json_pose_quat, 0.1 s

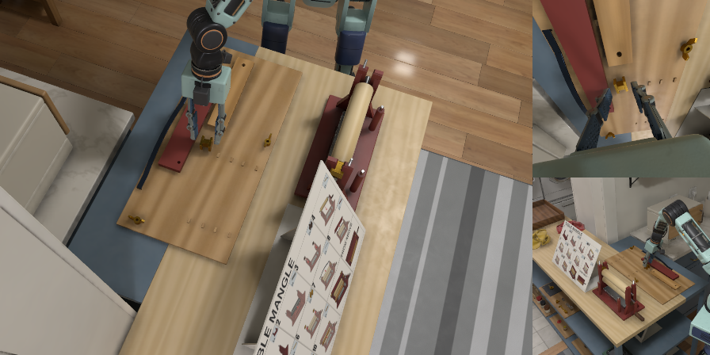R 589 -270 62, 28 -2 -96, 12 99 1, 45. Base. Camera 1169 -136 1108, -42 2 -91, -8 100 5
{"arm": {"position": [0.589, -0.270, 0.062], "rotation": [0.140, 0.062, 0.988, -0.002], "gripper": 0.045}, "base": [0.000, 0.000, 0.000]}

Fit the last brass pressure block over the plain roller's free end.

{"arm": {"position": [0.591, -0.270, 0.052], "rotation": [0.141, 0.062, 0.988, -0.003]}}
